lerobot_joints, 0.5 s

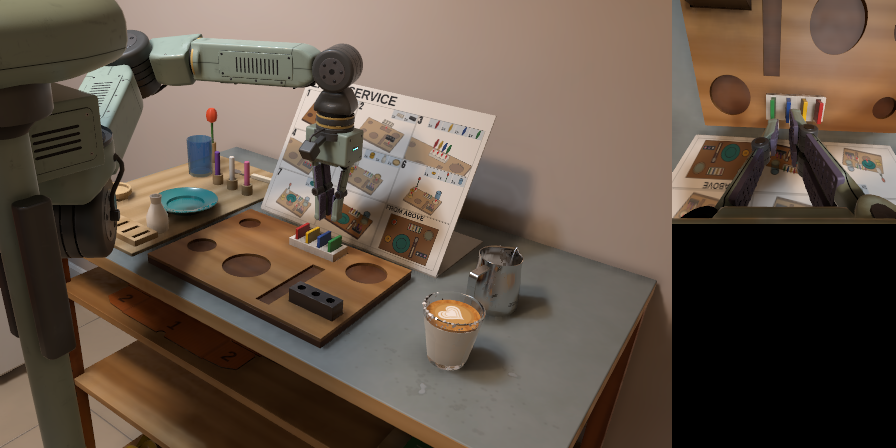R joints -44 109 79 112 69 92 108, 647 -117 100, 0 0 -100, -4 100 0, 13. Torso joints 576. Base. Camera -167 -689 546, 74 51 -43, 59 -81 6
{"j1.pos": -44.0, "j2.pos": 108.6, "j3.pos": 79.1, "j4.pos": 111.8, "j5.pos": 68.5, "j6.pos": 92.5, "j7.pos": 107.8, "grip.pos": 11, "t1.pos": 576.3, "forward.pos": 0.0, "left.pos": 0.0, "turn_left.pos": 0.0}

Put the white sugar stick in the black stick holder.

{"j1.pos": -57.0, "j2.pos": 108.9, "j3.pos": 77.0, "j4.pos": 105.0, "j5.pos": 68.2, "j6.pos": 96.8, "j7.pos": 105.4, "grip.pos": 21, "t1.pos": 576.4, "forward.pos": 0.1, "left.pos": 0.0, "turn_left.pos": 0.0}
